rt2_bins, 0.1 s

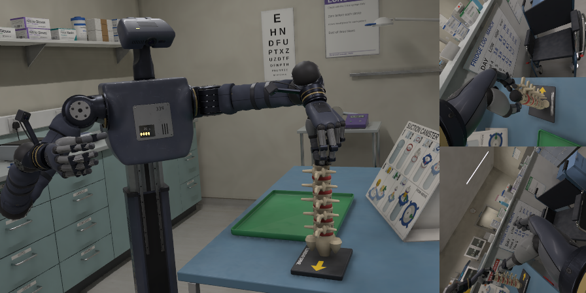R 577 -237 353, 36 92 17, 93 -35 -9, 96, tips 15 -12 123, 21 106 124, 4 106 125, -13 107 122, -28 104 102. L 672 267 262, 0 0 -100, -99 16 0, 35, tips 15 -22 125, 24 -71 125, 6 -72 125, -10 -40 66, -21 -39 59. Camera 1570 -344 492, -92 36 -17, 38 92 -7

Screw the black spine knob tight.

0 128 128 128 128 128 128 0 128 128 128 128 128 128 128 128 128 128 128 128 128 128 128 128 128 128 128 128 165 163 128 128 128 128 128 128 128 128 128 128 128 128 128 128 128
